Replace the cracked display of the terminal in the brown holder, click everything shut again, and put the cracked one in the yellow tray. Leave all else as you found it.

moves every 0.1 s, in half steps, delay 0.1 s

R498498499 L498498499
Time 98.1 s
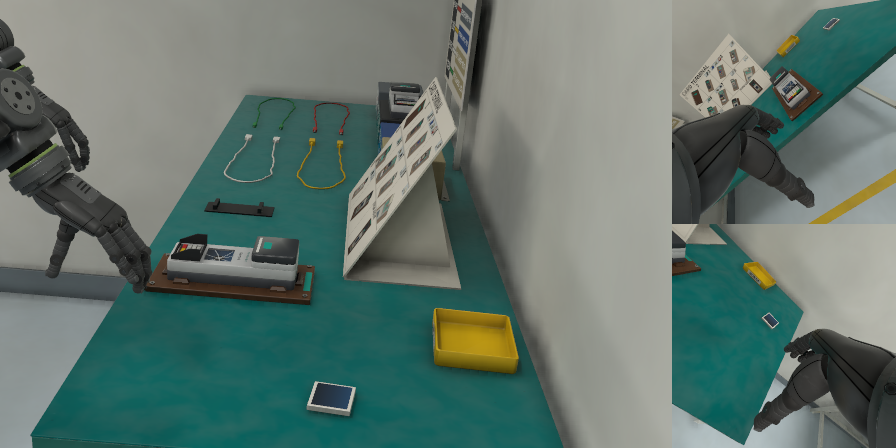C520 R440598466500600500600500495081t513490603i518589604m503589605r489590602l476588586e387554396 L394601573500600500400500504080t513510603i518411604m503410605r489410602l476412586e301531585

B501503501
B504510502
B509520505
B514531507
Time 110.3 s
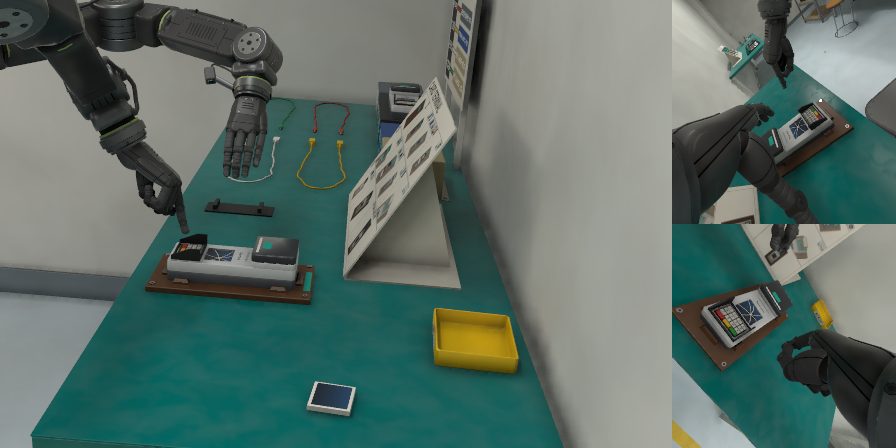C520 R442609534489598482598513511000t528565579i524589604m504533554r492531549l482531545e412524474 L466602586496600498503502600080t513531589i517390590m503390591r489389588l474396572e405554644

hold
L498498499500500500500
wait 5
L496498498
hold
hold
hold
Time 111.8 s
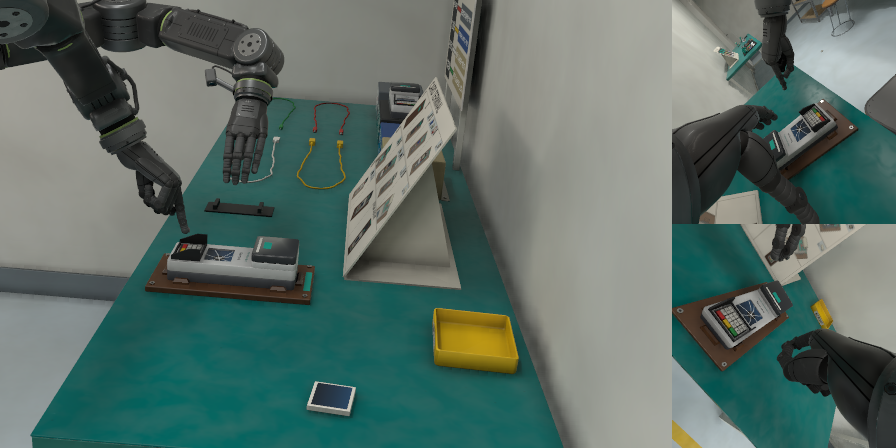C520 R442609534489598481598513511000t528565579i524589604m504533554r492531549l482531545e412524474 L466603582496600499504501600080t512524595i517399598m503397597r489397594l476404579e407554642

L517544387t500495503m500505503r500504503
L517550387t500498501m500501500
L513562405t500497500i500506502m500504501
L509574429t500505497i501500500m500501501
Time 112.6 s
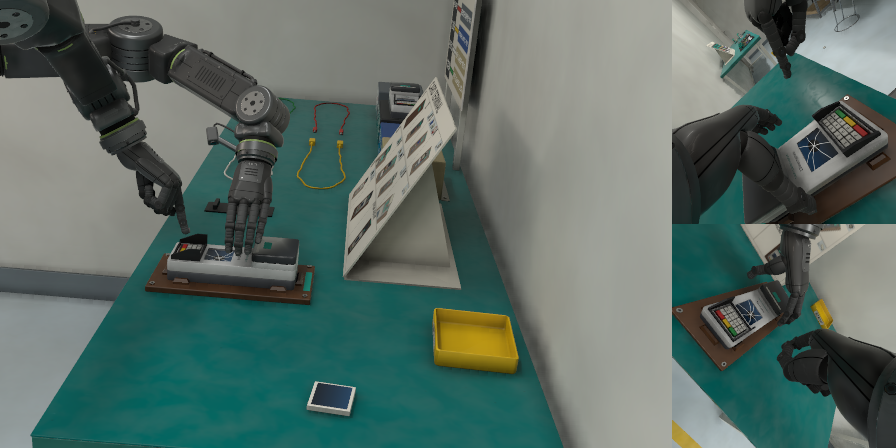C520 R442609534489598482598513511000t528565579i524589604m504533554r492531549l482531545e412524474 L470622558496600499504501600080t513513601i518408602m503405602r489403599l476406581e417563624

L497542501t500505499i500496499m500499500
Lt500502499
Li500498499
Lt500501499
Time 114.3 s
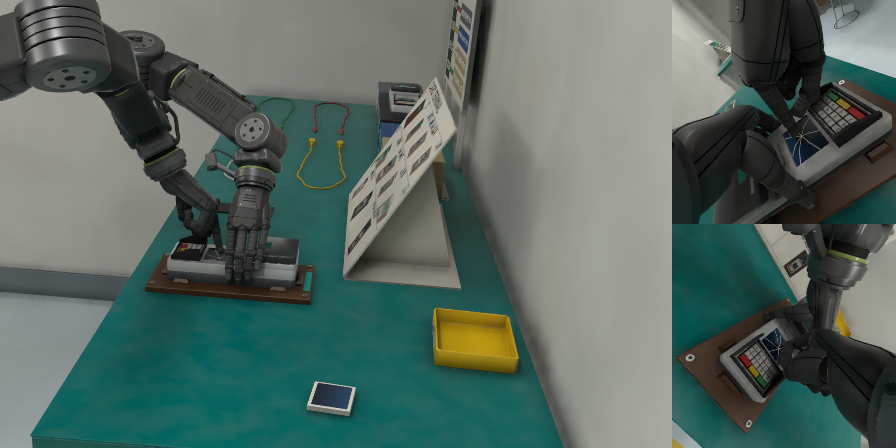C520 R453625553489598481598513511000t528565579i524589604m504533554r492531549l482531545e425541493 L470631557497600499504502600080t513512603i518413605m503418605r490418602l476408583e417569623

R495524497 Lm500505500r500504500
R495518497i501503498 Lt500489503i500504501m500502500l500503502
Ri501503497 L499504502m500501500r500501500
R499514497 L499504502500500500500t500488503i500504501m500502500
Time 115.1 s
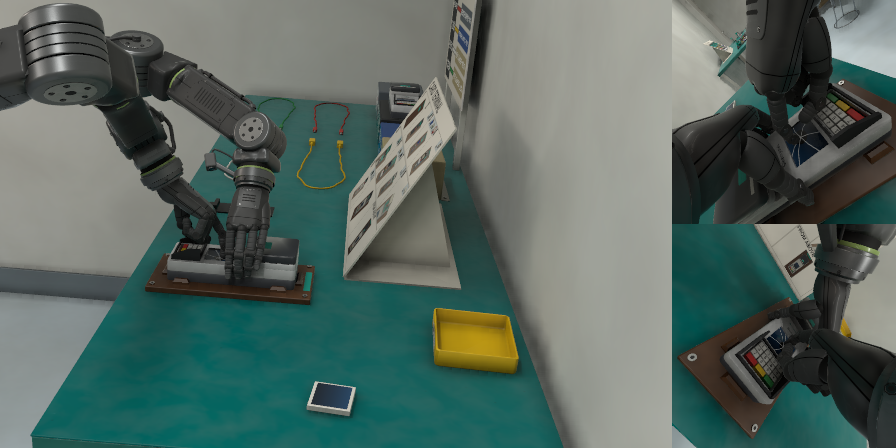C520 R452627553492598482599510512000t528565579i524595599m504533554r492531549l482531545e425544492 L470631557497600499504502600080t512510603i518415606m503420605r489420602l476410584e417569622

Ri503503499 Lt500486503i500507502m500504500r500503500
Ri502497502 Lt501484504
Lt501483504m501505500
Ri502495502 Lt501482504i500507502r501504500
Ri502495502 L499502502t501480504
L499500502t501478504i500508502m500506500
Ri502495503
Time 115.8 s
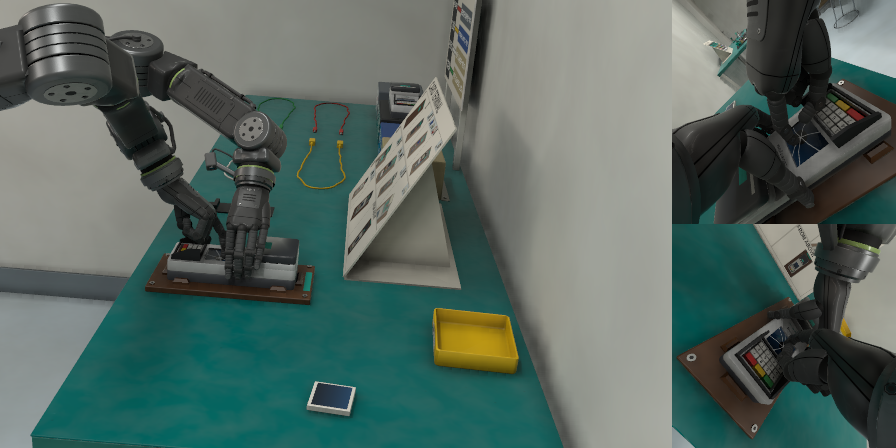C520 R452627553492598482599510511000t528565579i524595600m504533554r492531549l482531545e426544492 L470631557497600499505501600079t513509604i518416606m504420605r490420602l476410584e417569622

L499498502t501477504i499510502m500507500
Ri502496502 Lt501476503i499511502m500508499r500505501
Ri502494502
Lt501474503i500511502m500509500
hold
Ri502494502 Lt500473503i500512502m501510500
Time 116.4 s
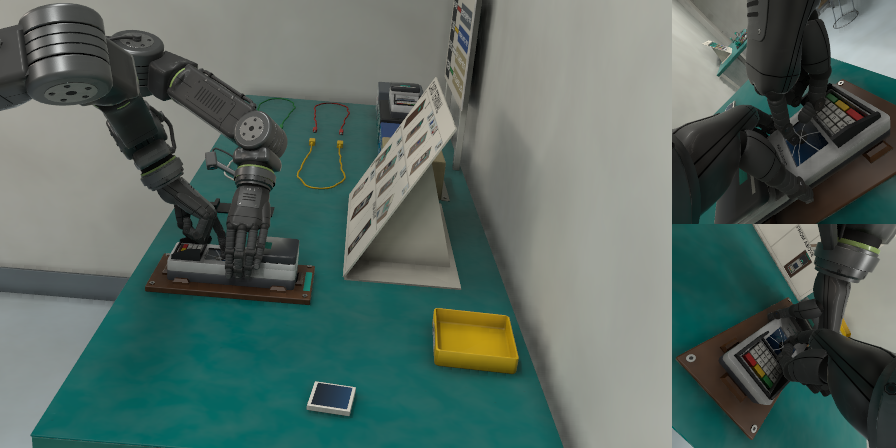C520 R453627553492598483599510511000t528565579i524594601m504533554r492531549l482531545e425543492 L470631558497600499505501600075t513507604i518418606m503420606r489420602l476409584e417569622

Ri502493502 Lt500472502i500513502m501511499
Lt500470502l500502502
Ri502493503
Lt500468502i500514502m500512499r500506500l500504503
Ri502492503
R496512498497500507500i502493502 L500498500t500465501i500515502r500507500
L500494500
Ri502493502 L500490500t500463501i499516502m500513499
Ri502492503 L500486500t500462501i499517502m500514499r501508501
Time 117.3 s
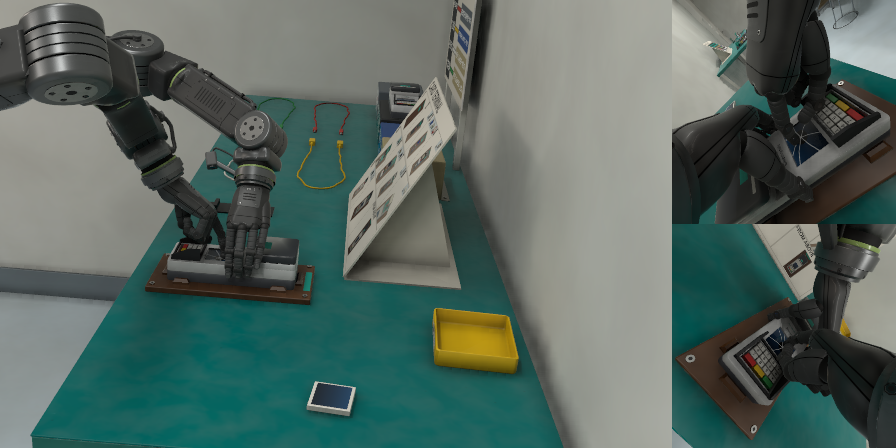C520 R453627553492598482599510511000t528565579i524594602m504533554r492531549l482531545e425543492 L470631557497600499505501600075t513506604i518418606m503420606r489420602l476410585e417569622

L500484500t500461500
Ri502491503 L500484500t501459500i500518502
Ri502492502
Ri502492502 Lt500457499i500519502m501515499r501507500
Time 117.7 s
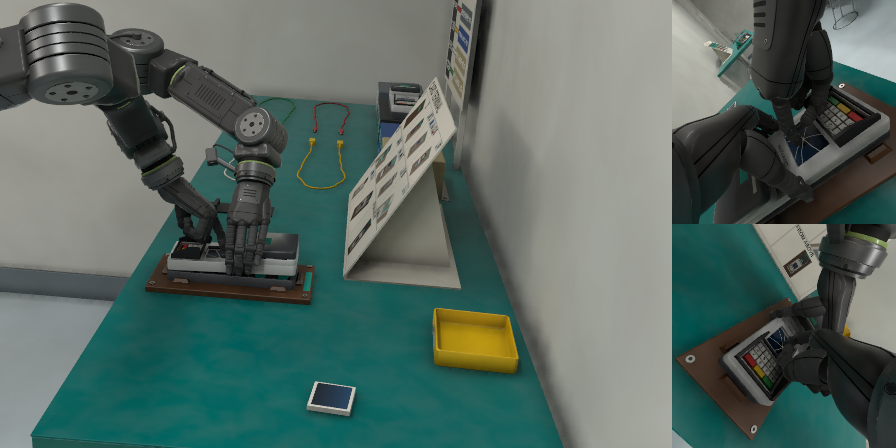C520 R453627553492598482599510511000t528565579i524593602m504533554r492531549l482531545e425543492 L470629558497600499505501600074t513506604i517419606m503420606r489420603l476410585e417568623

Lt500456498m501515498
Ri502491503 Lt499454498i500520501
Lt499453497i499521501m501516498r500508500
R496510498
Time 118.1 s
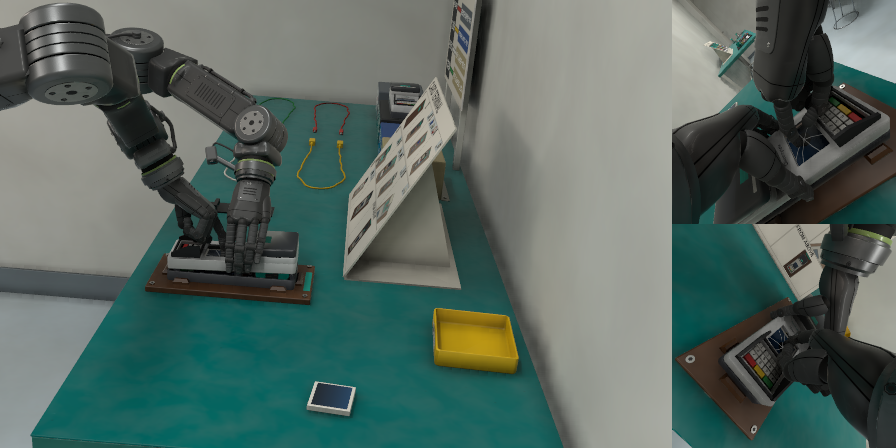C520 R453627553492598482599510511000t528565579i524593602m504533554r492531549l482531545e425543492 L470629558497600499505501600073t514506605i518419607m503420606r490420603l476410585e417568623

R496496498i502490503
R496478498
R486454496 L498498499
R475434488498498504500
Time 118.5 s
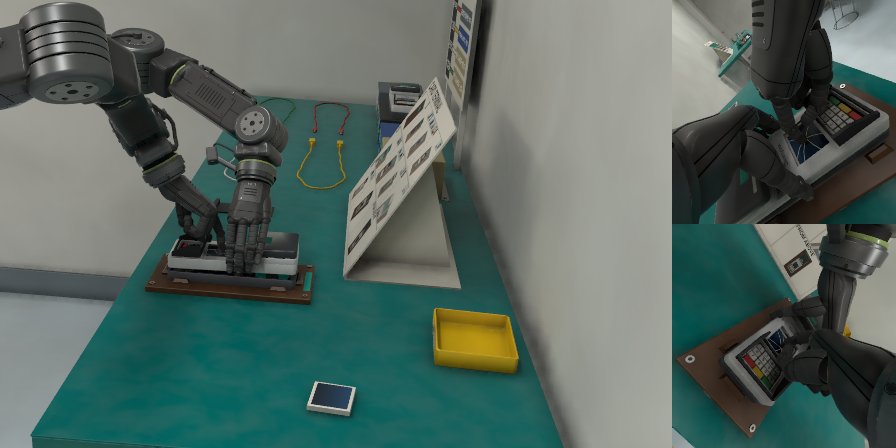C520 R453625553490598482599512511000t528565579i526586604m504533554r492531549l482531545e425543492 L471629558497600499505502600073t514506605i517419606m503420606r489420603l476410585e417568623

R464430472504490502500i499505498
R463438452509482500500i498508498e473460417 L498496499
R473454435516470499500i498507498e467474385 L498482499e502486496
R485466423521462497500 L498464499t497453497i500522502m501517498r501509500
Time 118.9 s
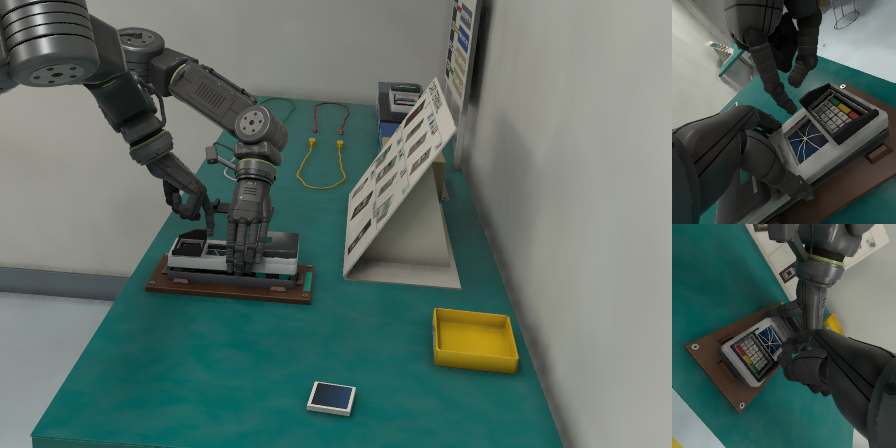C520 R448615549491598484598512517000t528565579i525590603m504533554r492531549l482531545e422537485 L471628558497600499504502600073t514505605i517419606m503420606r489420603l476411585e417568623

R496478423524456496500 L496440498
R502484428524454496500 L496426505
R511490443521454497500 L485424533
R517494459517452497500 L472434564e469460563
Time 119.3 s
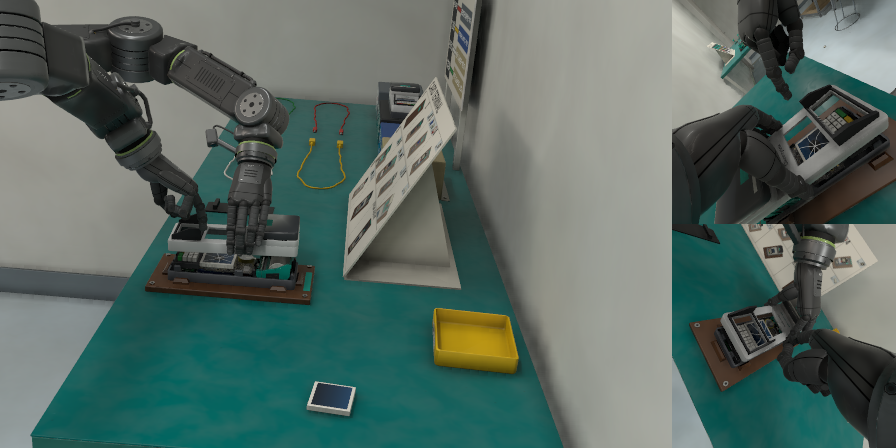C520 R448612537496600494591506540000t528565579i524592602m504533554r492531549l482531545e416537464 L470620558497600499504501600074t514506605i517418606m503420606r489420603l476411585e417563624

R522498477511452496500 L457454597e454468589
R525502489505450494500 L448472621t496453497i500522501l501502501e444480602
R529506500503448495500 L442486634e432490607
R533508509501448494500 L440492638e429494601
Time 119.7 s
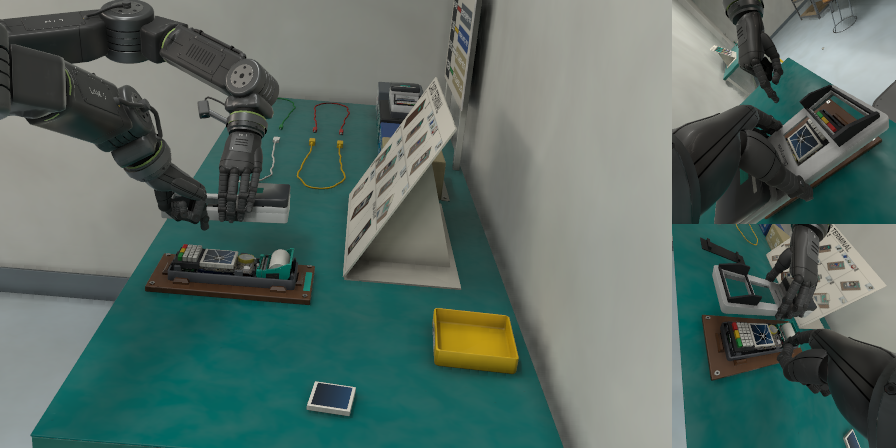C520 R451612534498600499578502563000t528565579i524592602m504533554r492531549l482531545e411541452 L465613572497600499504501600073t513506605i517419606m503420606r489420603l476411585e411558636

R534510518501448494500 L440494638l500501500
R533510524502448492500 L440496633
R530512530501448494500 L448496617t498454497r501510501l499500500
R528512535501448494500 L456496594
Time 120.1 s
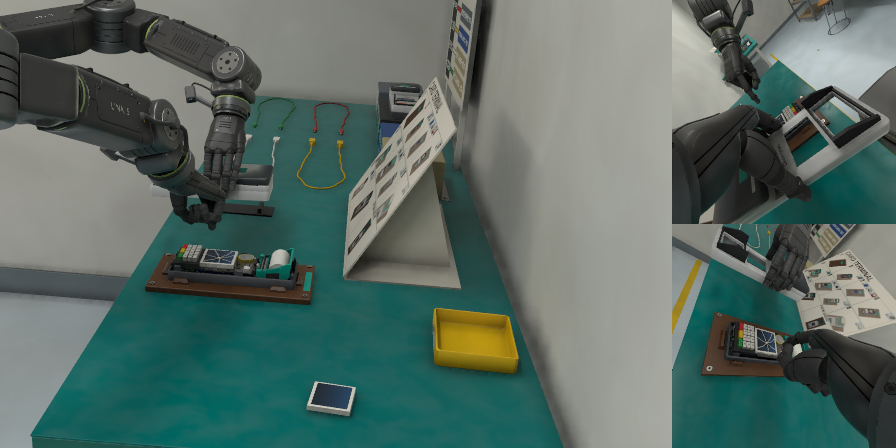C520 R457613536501600499557500582000t528565579i524592602m504533554r492531549l482531545e413543453 L456612593497600498504502600073t511505604i517420606m503420606r489420602l477411584e399557652

R526514543500448496500 L471498562
R524514549499448497500
R520516556499446497500 L491500514
R514514560501448498500 Lt500455497r501509501
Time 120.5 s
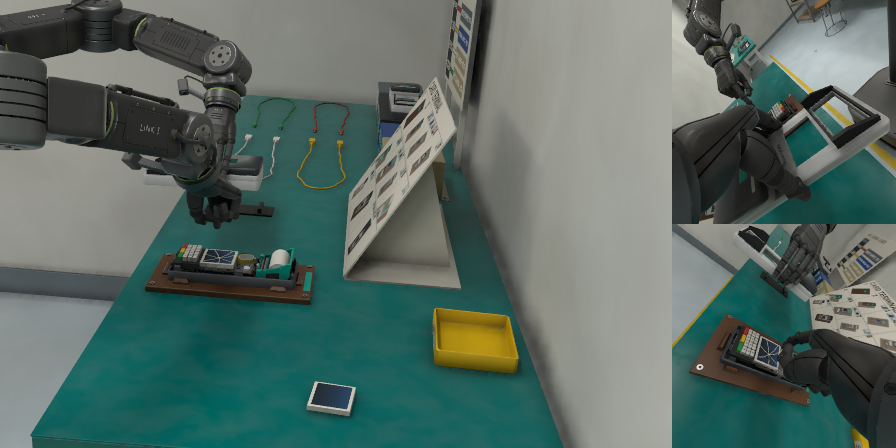C520 R462616544503600499528500596000t528565579i524592602m504533554r492531549l482531545e419552460 L452612603497600499504502600073t511505604i517419606m503420606r489419603l476410584e391559659

R511512556501454498500e532544555 L497498501
R507510547501462498500
R504506530500476500500
Lt501455498l499501501
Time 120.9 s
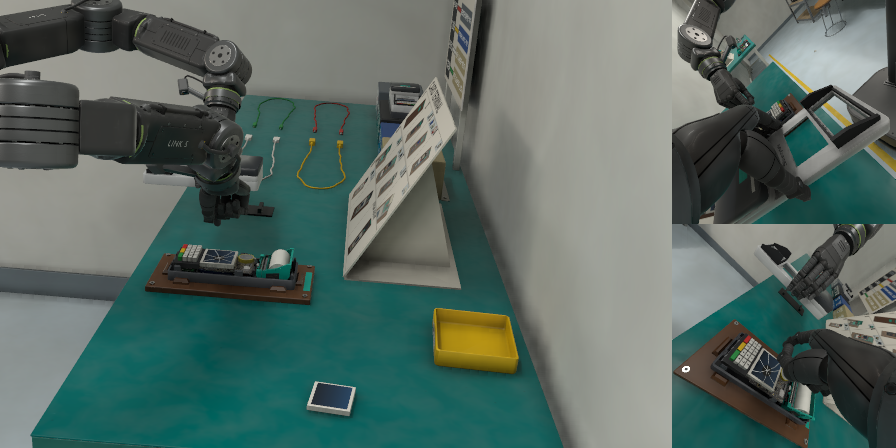C520 R463618552504600500506500600000t528565579i524592602m504533554r492531549l482531545e424558467 L452612604497600499504501600073t511505604i518419606m504420606r490419603l476410584e391559659

R500500504
hold
Lt501455498l500503502
hold
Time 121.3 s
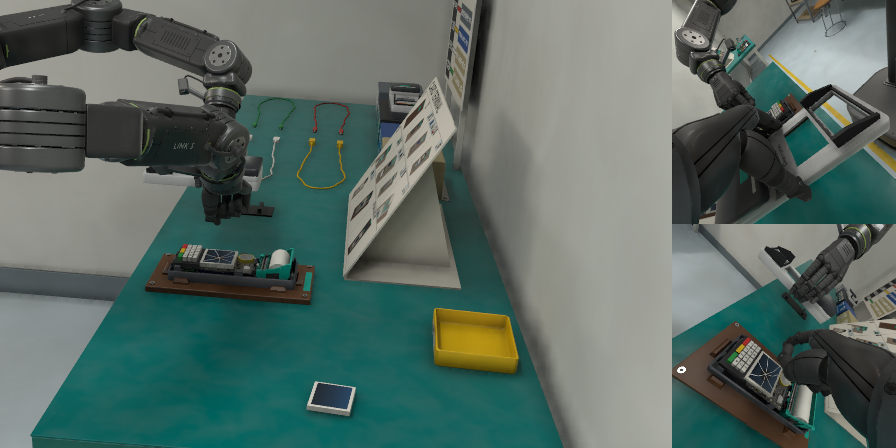C520 R464618553503600500505500600000t528565579i524592602m504533554r492531549l482531545e424558468 L452612604497600499504501600073t512506605i518420606m504420606r490420603l475410584e391559659

hold
Rt500495506m500500503
Rt497477520i498499501m500499518r500501501l500500501
Rt492451526i497498502m500522544r500501503
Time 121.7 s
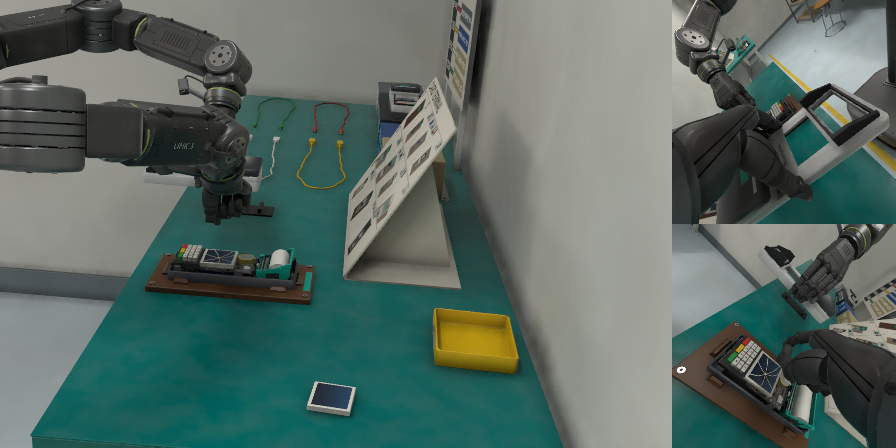C520 R464618553503600500505500600000t528562583i524592602m504533556r492531549l482531545e424559468 L452612604497600499504501600073t513506605i517419606m504420606r490420603l475410585e391559659

Rt488438518i497497502m501550546r500502505l500501503
Rt488447504m501549529l501501503
Rt492468497m501536507
Ri499500500m500516499r500500501
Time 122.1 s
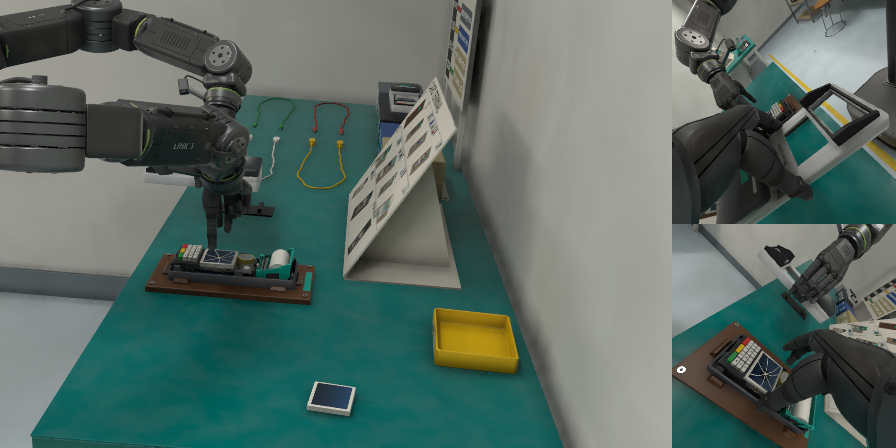C520 R464618553503600500505500600073t515498606i521589604m505578606r492533554l482532549e424559468 L452612604497600499504501600073t513506605i517419606m504420606r490420603l475410585e391559659

Rr500500501l500500501
hold
R497502501m500501500
R498516514501498498500
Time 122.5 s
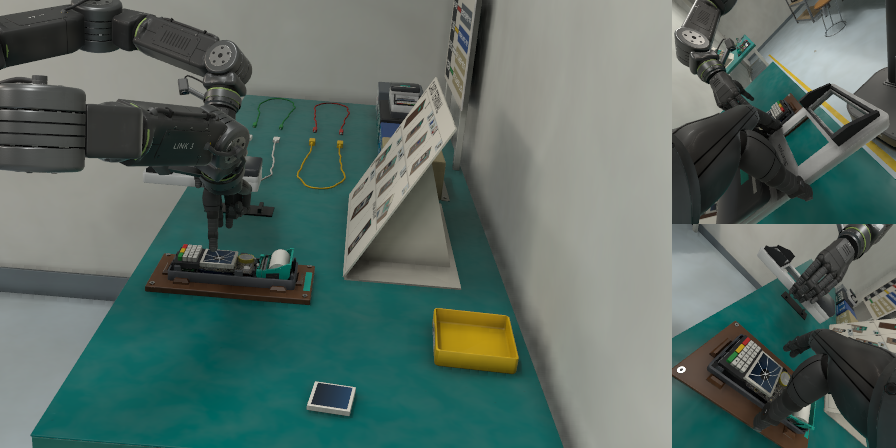C520 R464618553503600500505500600081t513490603i520589604m505589605r492533555l482532550e424558468 L452612604497600499504501600073t513506605i517419606m504420606r490420603l475410585e391559659

R497532530
R497542534501496498500 Lt499455498i500520502m500517499r500508500l501502501
R497544530
R496540518
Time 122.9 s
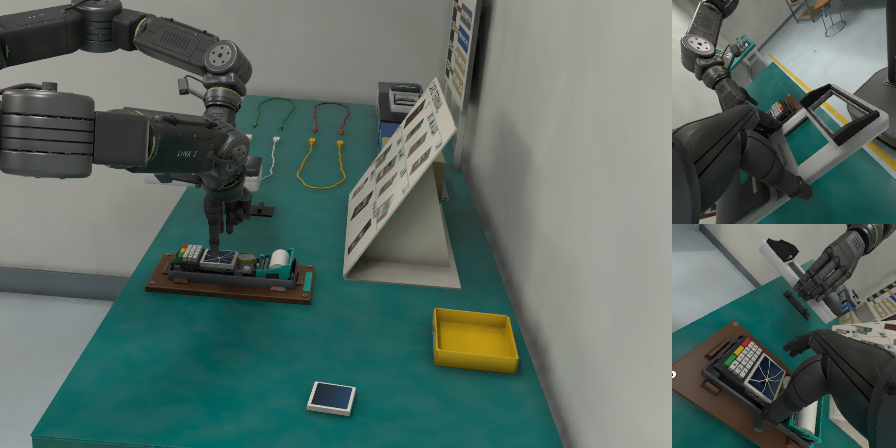C520 R464624557504600500503500600081t513489603i520589604m505590605r492533555l482532550e426562473 L452612604497600499504501600073t513505605i518419606m503420606r489420603l476411585e391559659

R498536510t500507501i500494501m500497500
R496528503t500509501i500492501m500494500 Ll500501500
R497518501t500508501i500493501
R498510499t500506500i500494500m500494500 Lt498456498l500499500
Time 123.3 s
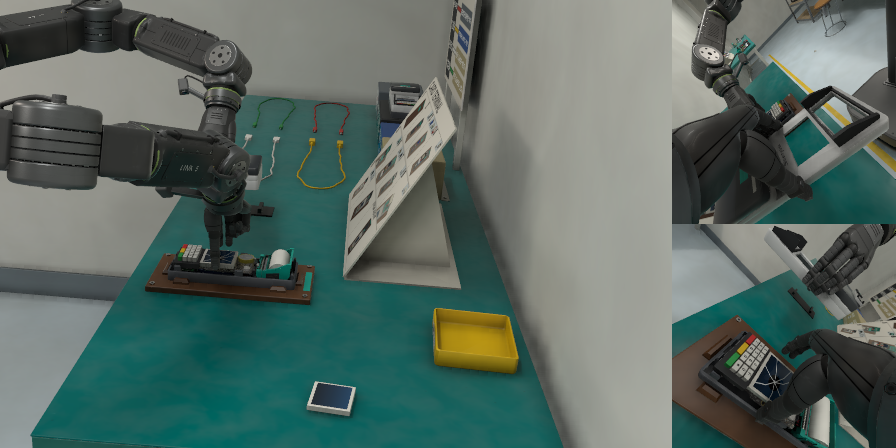C520 R464628559504600500503500600075t513497604i520582605m505586605r492533555l482532550e427564474 L452612604497600499504501600074t513505605i518418606m503420606r489420603l477411585e391559659

Rt500505500i500495500m500494500
Rt500505500i500495500m500494500
Rt500506500i500495500m500495500 Ll500503502
Rt500506500i500495500m500495500
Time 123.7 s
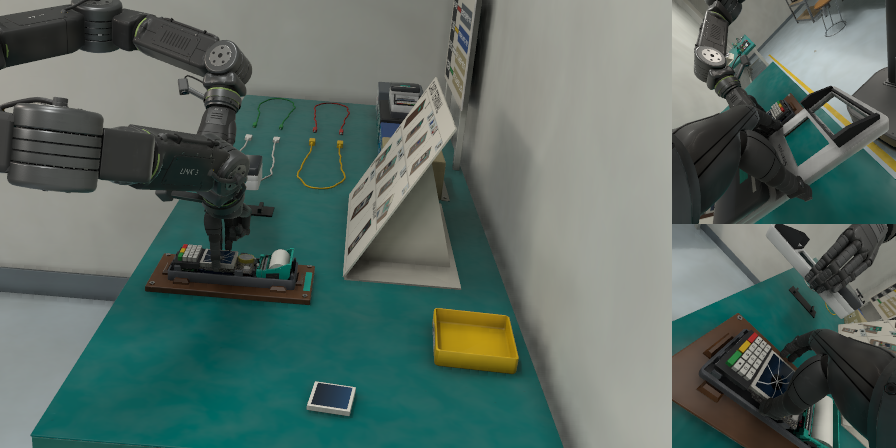C520 R464629559504600500503500600060t513504604i520575605m505578605r492533555l482532550e427565474 L452612604497600499504501600074t512505605i518418606m503420606r489420603l476409584e391559659

Rt500505500i500495500m500495500
Rt499500500i500495500m500495500
Ri501500500m500495500
R498492499i500501500m500495500
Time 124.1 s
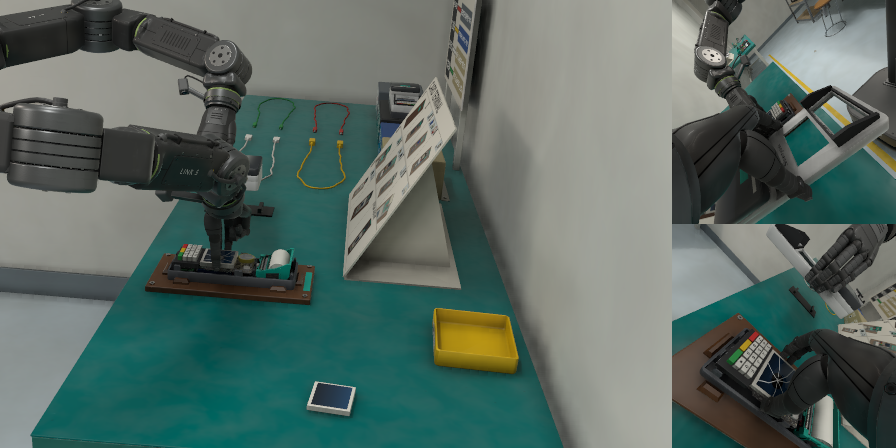C520 R464630559504600500503500600054t513505604i520571605m505572605r492533555l482532550e427565474 L452612604497600499504501600074t512505605i518418606m503420606r489420603l476410584e391559659

R498486499i500501500m500495500
R498466499t500507500i500497500m500499500l500501500e499476502 Lr501509501l499503502
R496446498t501513500i500494500m500497500r500501498l501501498e498468499
R496434498t501518499i499492500m500494499r500500497
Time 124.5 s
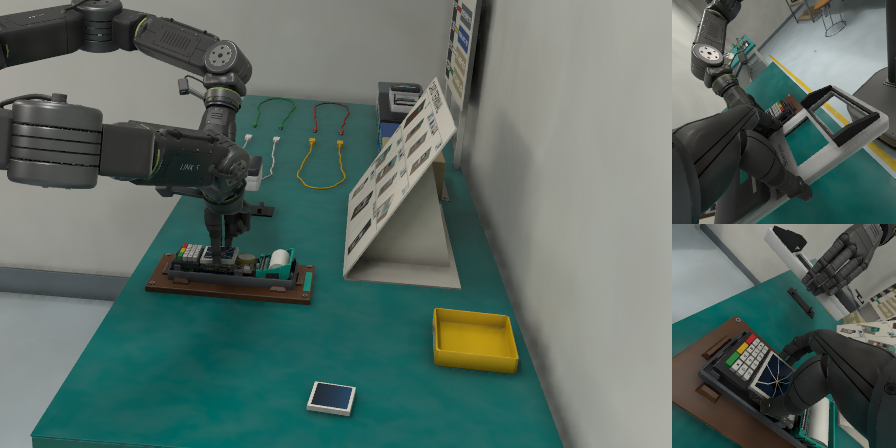C520 R464627559504600500503500600053t512505604i520571605m505571605r492533555l482533550e427564474 L452612604497600499504501600074t513505605i518418606m503420606r489420603l476410584e391559659

R496434498t501516499m500492499l501500498
R499452497i499491499m500491498r500500498l500500498 Lr501507500l501503502
R499470497r500500498l500500498
Rr500500498l500500498
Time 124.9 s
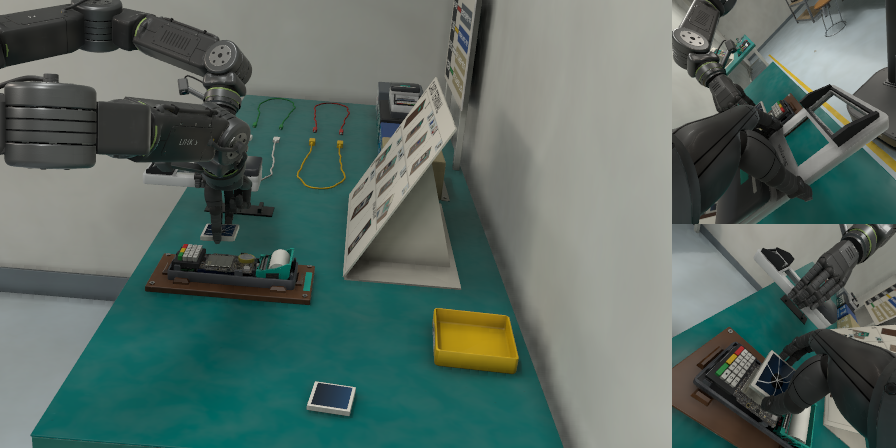C520 R464617559504600500503500600051t513506605i520570605m505570605r492534552l482533546e426558473 L452612604497600499504501600074t513506605i518418606m503420606r489420603l476410585e391558659

hold
Rt500516499r500500498l500501498
hold
B501500500
R498500499r500501498l500501499 B506498500
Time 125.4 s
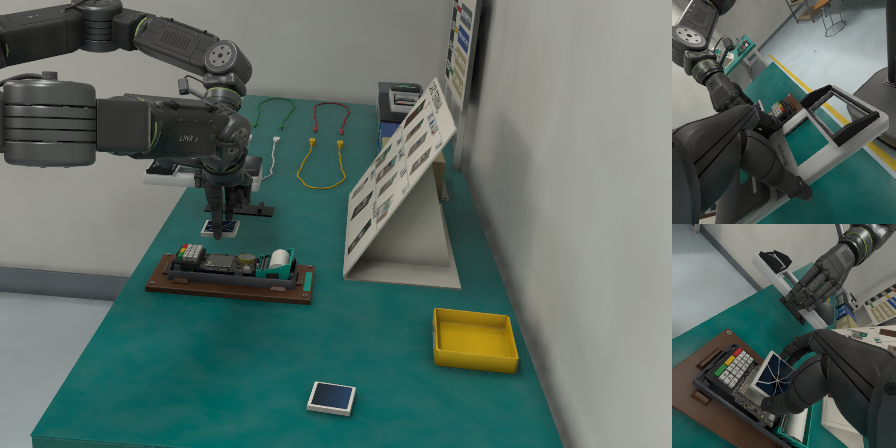C520 R464617559504600500503500600051t512506605i520570605m505570605r492533549l482534544e426558473 L452612604497600499504501600074t513506605i518418606m503420606r489420603l476410585e391558659

B516495501
B528492501
B538489501
Rr500501499l500500499 B546487502
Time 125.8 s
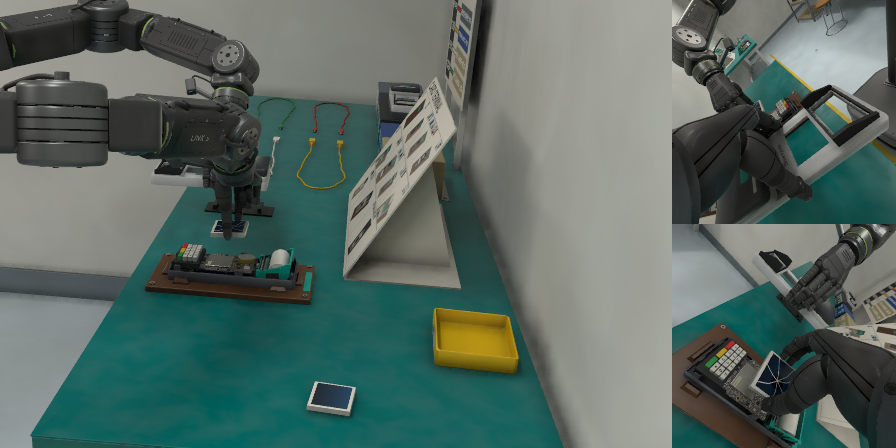C520 R472617557504600500503500600051t512506605i520570605m505570605r492534548l482535543e437559471 L460611602497600499504502600074t513506605i518418606m503420606r489420603l476410585e402559657

B550486502
R496496498500500500500 B551485502
B548486502
B543487502
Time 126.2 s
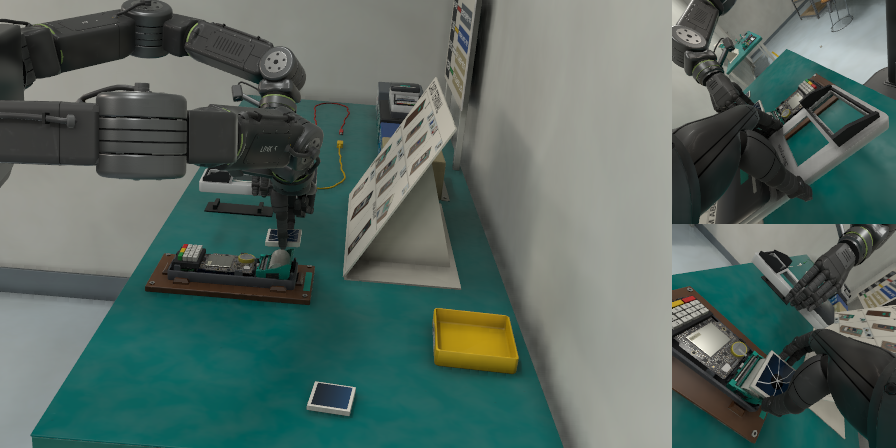C520 R491617554504600500502500600051t512506605i520570605m505570605r492535547l481535542e454558468 L479612599496600499504501600074t513506605i518418606m503420606r489420603l476410585e417558654

B535490501
B525493501
B513496500
Lr501508501
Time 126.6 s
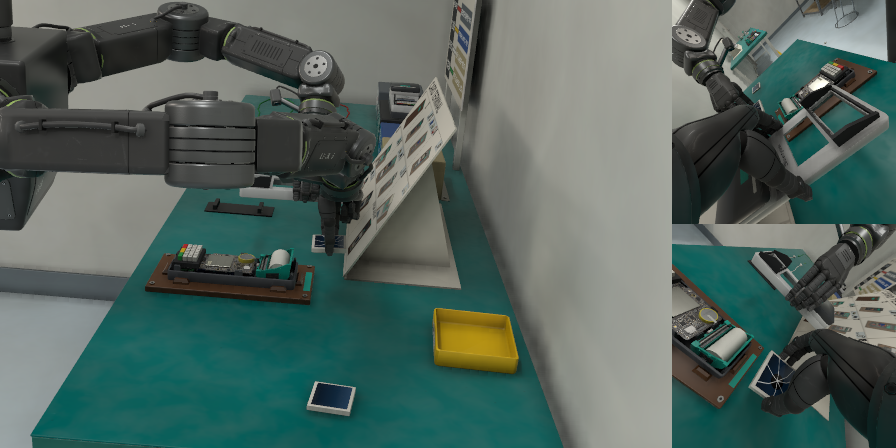C520 R507617551504600500502500600051t512506605i520570605m505570605r492535547l481535542e469558466 L494612596496600499503501600074t513506605i518418606m503420606r489420603l476410585e432558652

hold
hold
hold
hold
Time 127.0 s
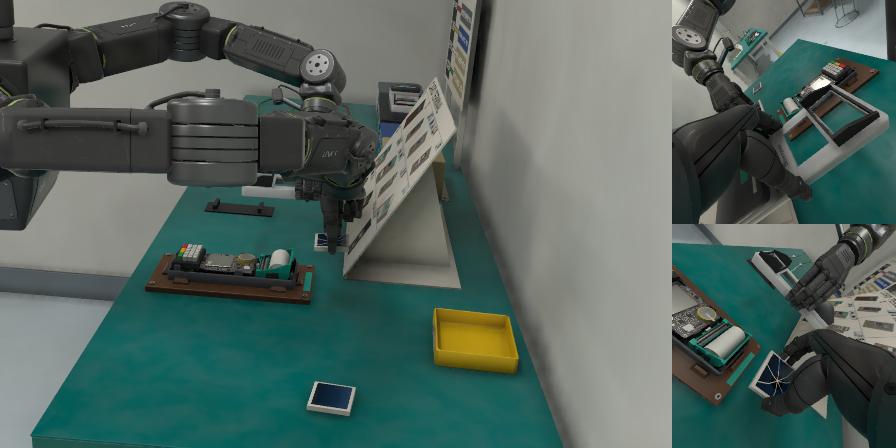C520 R507617551504600500502500600051t512506605i520570605m505570605r492535547l481535542e470558465 L494611596497600499503501600074t513506605i518418606m503420606r489420604l476410585e433558651

hold
hold
R496498498
hold
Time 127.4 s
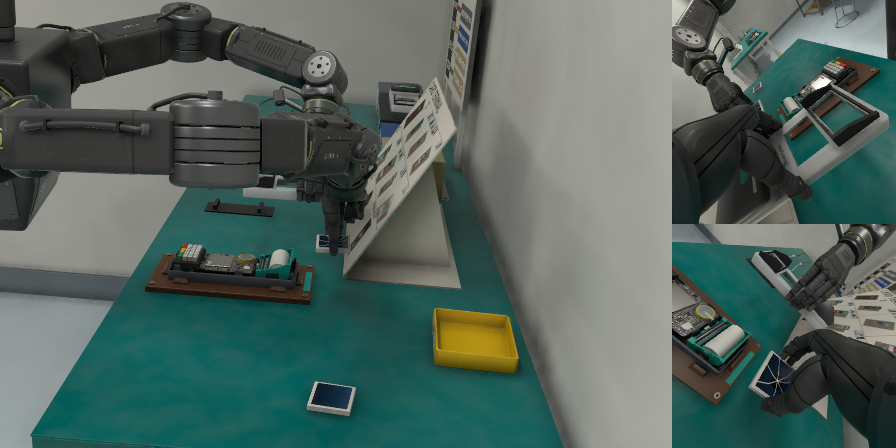C520 R507617551504600500502500600051t512506605i520570605m505570605r492535547l481535542e470558465 L495612596497600499503501600074t513506605i518418606m503420606r489420604l476410585e433558651

hold
R499500478500510500500
R502500459500522500500
R516500446503534499500
R532502445503540499500
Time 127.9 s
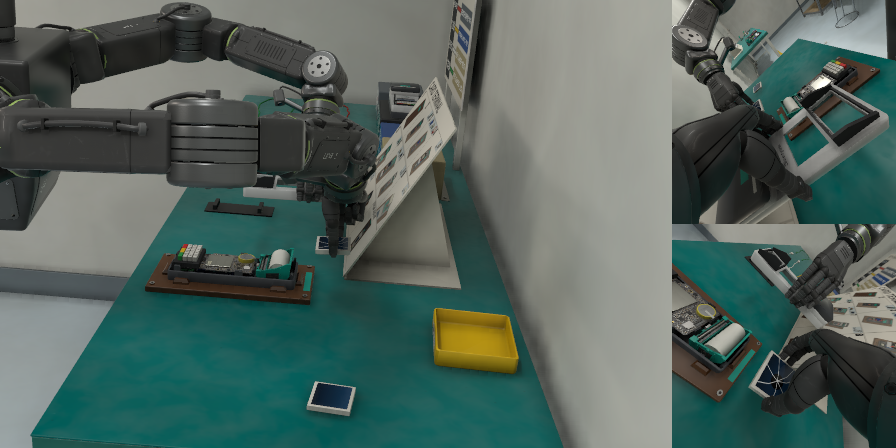C520 R508617548504600500508500600051t512506605i520570605m505570605r492535547l481535542e469557461 L495612596497600499503502600074t513506605i518418606m503420606r489420604l476410585e433558651

R550502448502544501500
R563504450502546501500e493484490
R576504451502548501500
R585504449501548498500
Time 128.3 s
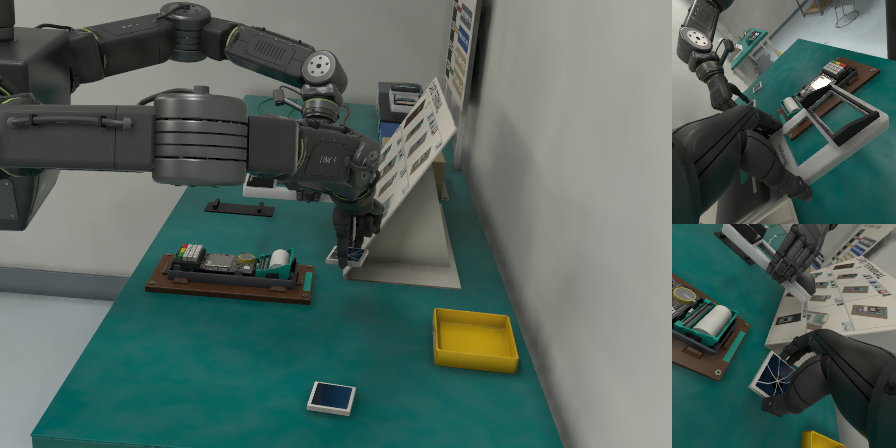C520 R514618541503600500528499596051t512506605i520570605m505570605r492535547l481535542e468556458 L495612596497600499503501600074t513506605i518418606m503420606r489420604l476410585e434558651

R592504448501550498500
R598504446501550498500
R598506446501550498500
R600506447501548498500
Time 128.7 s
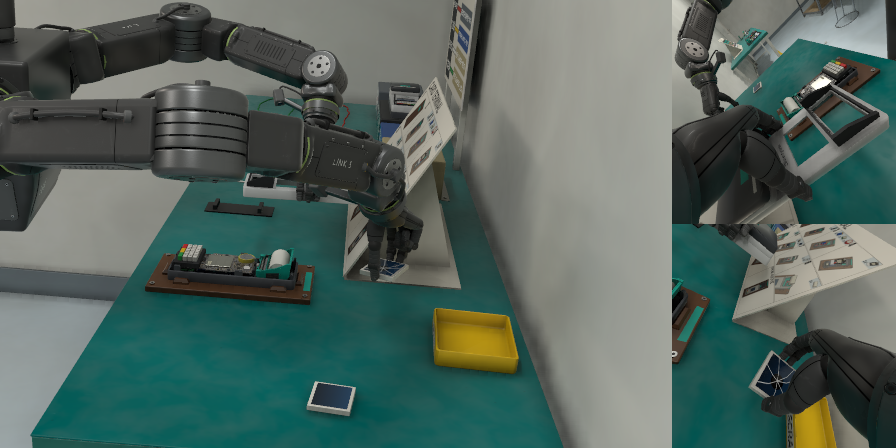C520 R530619532503600500555498583051t512506605i520570605m505570605r492535547l481535542e468555460 L495612596497600499503501600074t513506605i518418606m503420606r489420604l476410585e433559651

R600506447501548498500e514512537
R600506447501548498500e515514544
R598504446501548498500
R593502451501546498500
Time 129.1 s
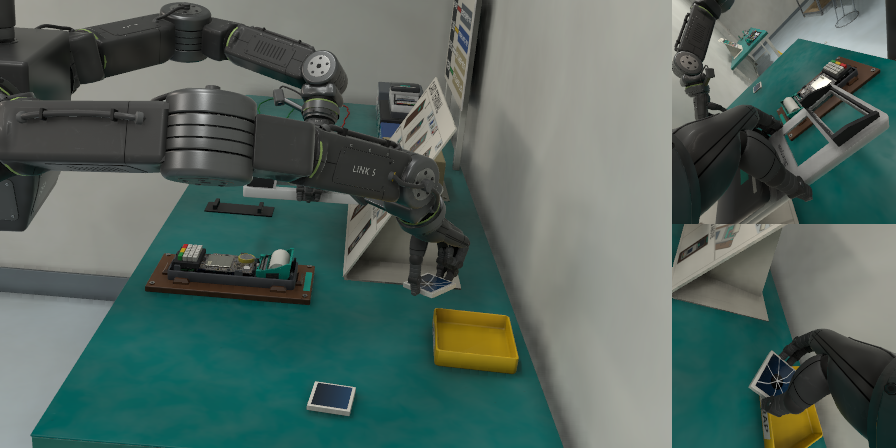C520 R544620525503600500573498569051t512506605i520570605m505570605r492535547l481535542e470557464 L495612596497600499503501600074t513506605i518418606m503420606r489420604l476410585e433558651

R580504456501542498500
R564504466501534498500
R539502478
hold
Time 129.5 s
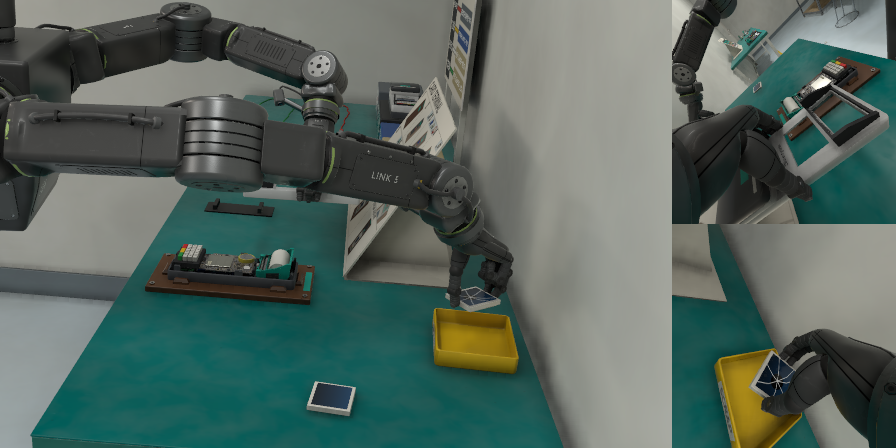C520 R557621517503600500586498550051t512506605i520570605m505570605r492535547l481535542e472561471 L495612596497600499503501600074t513506605i518418606m503420606r489420604l476410585e433558651

hold
hold
hold
hold
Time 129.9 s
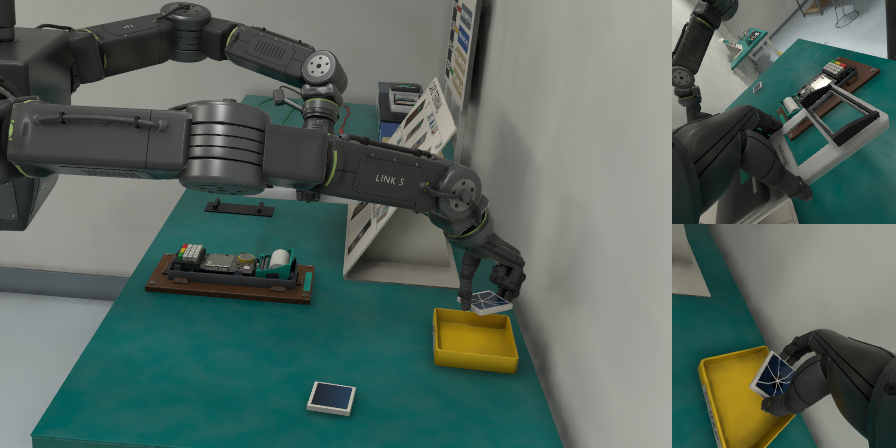C520 R560621516503600500589497546051t512506605i520570605m505570605r492535547l481535542e472562473 L495612596497600499503501600074t513506605i518418606m503420606r489420604l476410585e433558651

R490524498
R485548495
R483566494
R486568496
R490558498
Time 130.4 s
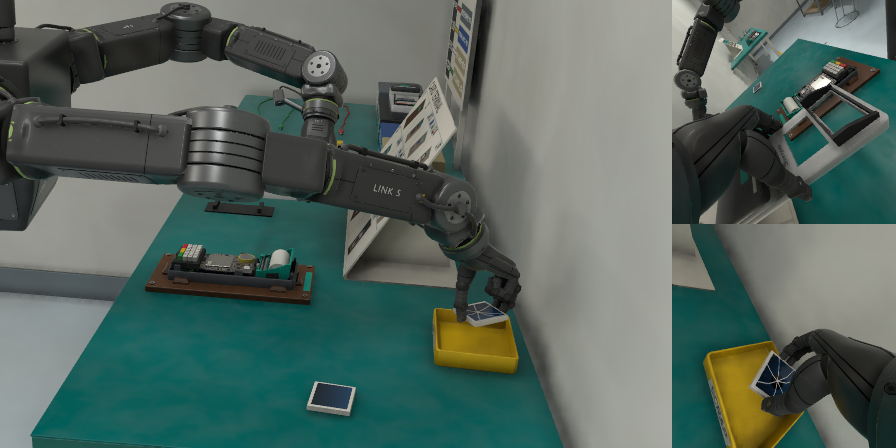C520 R559628516503600500589497546051t512506605i520570605m505570605r492535547l481535542e472565472 L495612596497600499503501600074t513506605i518418606m503420606r489420604l476410585e433558651

R495546497t500512499i500495500m500494499r500501500
R495530497t500504500i500498500m500498500e500518509
R496516498t500499500i500501500m500501500r500499500e501508512
Rt500499500i500501500m500501500r500499500e498502508
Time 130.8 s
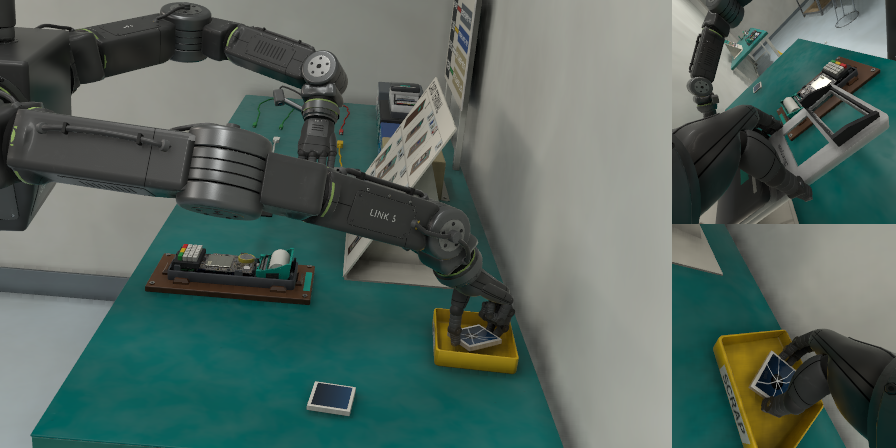C520 R558635515503600500589497546053t512505605i520570605m505570605r492536547l481535542e473569473 L495612596497600499503501600074t513506605i518418606m503420606r489420604l476410585e433558651

Rt500499500i500502500m500502500
Rt500498500i500503500m500502500
Rt500495500i500507500m500506500r500500501l500500501
R496492498t500495500i500507500m500507500r500499503l500499503
